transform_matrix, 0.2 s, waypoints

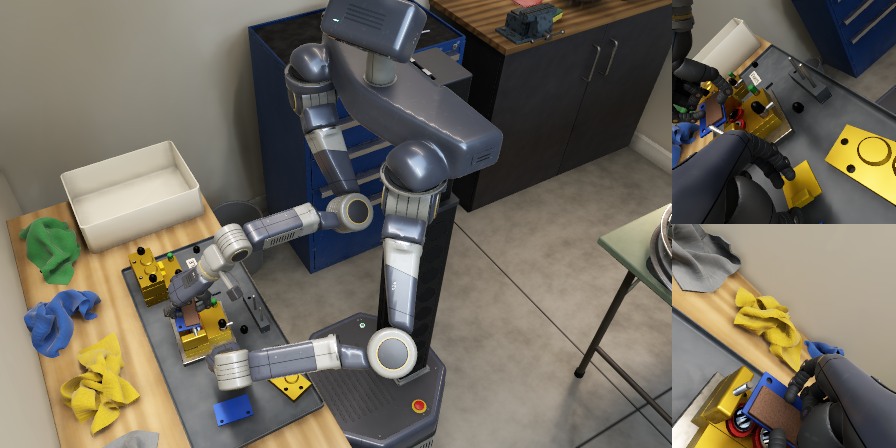R 521 -18 102, 6 -15 -99, 99 -8 7, 17, tips 18 24 108, 18 67 108, 6 45 62, -10 43 56, -22 42 51. L 480 163 51, 0 0 -100, 10 100 0, 26, tips 15 -26 124, 24 -67 125, 6 -67 125, -10 -40 66, -21 -39 60. Base. Camera 638 915 1272, -34 -62 -71, -88 48 0
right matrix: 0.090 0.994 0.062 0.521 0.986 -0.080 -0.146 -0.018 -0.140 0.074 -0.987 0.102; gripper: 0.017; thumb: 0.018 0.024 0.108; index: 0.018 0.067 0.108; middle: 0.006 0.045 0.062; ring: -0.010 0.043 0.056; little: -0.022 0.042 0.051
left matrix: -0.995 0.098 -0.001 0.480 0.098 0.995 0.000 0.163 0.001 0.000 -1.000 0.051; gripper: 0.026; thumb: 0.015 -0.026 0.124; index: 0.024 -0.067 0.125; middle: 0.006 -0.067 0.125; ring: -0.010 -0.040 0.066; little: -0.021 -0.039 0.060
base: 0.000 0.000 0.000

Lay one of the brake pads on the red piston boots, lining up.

right matrix: 0.089 0.994 0.064 0.521 0.986 -0.079 -0.145 -0.017 -0.139 0.076 -0.987 0.095; gripper: 0.002; thumb: 0.019 0.048 0.096; index: 0.022 0.046 0.095; middle: 0.006 0.045 0.063; ring: -0.011 0.043 0.056; little: -0.021 0.041 0.052
left matrix: -0.995 0.098 -0.001 0.480 0.098 0.995 0.001 0.163 0.002 0.001 -1.000 0.051; index: 0.024 -0.068 0.125; little: -0.021 -0.039 0.059
base: 0.000 0.000 0.001
